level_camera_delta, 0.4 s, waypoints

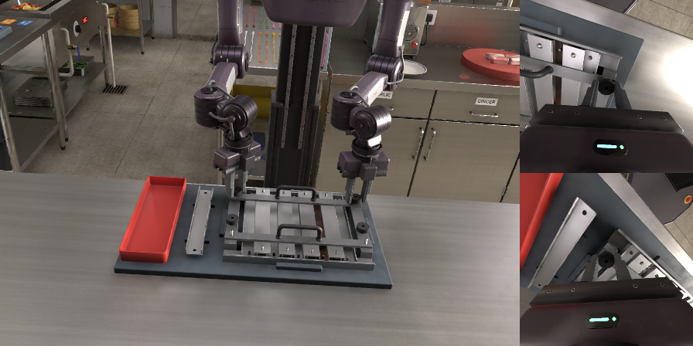R -15 672 1011, 0 100 0, 72 0 69, 28. L 285 672 1005, 0 100 0, 99 0 17, 29. Base. Camera 739, 3 52 85, 100 -7 0

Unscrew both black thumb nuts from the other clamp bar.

R500501500500510500511 L500499500500510500510 B500500500
